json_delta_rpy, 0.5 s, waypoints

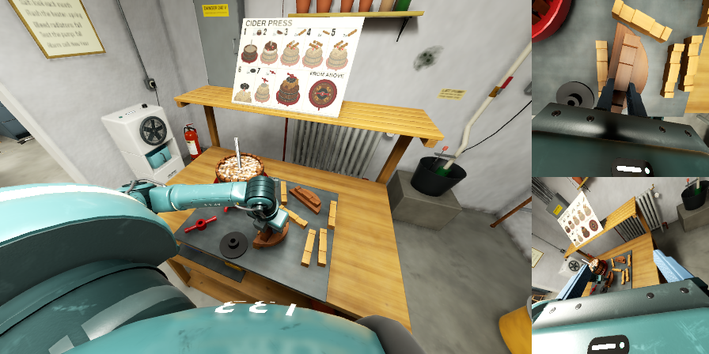R 236 -302 524, 82 46 -33, 32 -86 -39, 110. L 384 200 103, 26 1 -96, 0 -100 -1, 23. Base. Head 32 40. Camera 102 45 583, 65 40 -65, 53 -85 0

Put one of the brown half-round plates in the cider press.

{"right": {"position": {"x": -0.2, "y": 0.0, "z": 0.0}}, "left": {"position": {"x": 31.2, "y": 89.0, "z": 76.3}, "rotation": {"roll": -1.0, "pitch": 3.3, "yaw": -34.4}, "grip": 0.00}, "base": {"forward": 0.0, "left": -0.1, "turn_left": 0.0}}
